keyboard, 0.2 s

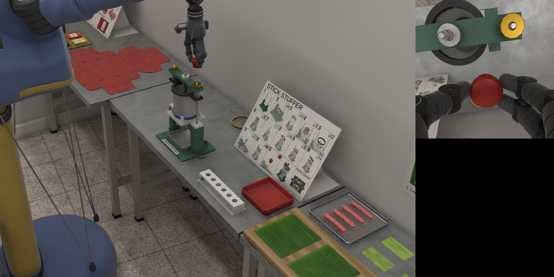R -32 986 2031, 3 100 3, -37 -1 93, 34, tips 0 -29 177, 15 28 178, -15 28 178. Base. Camera 1330, 1 56 83, 100 -1 0

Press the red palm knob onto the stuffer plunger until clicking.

> a20 r23 s33 x14
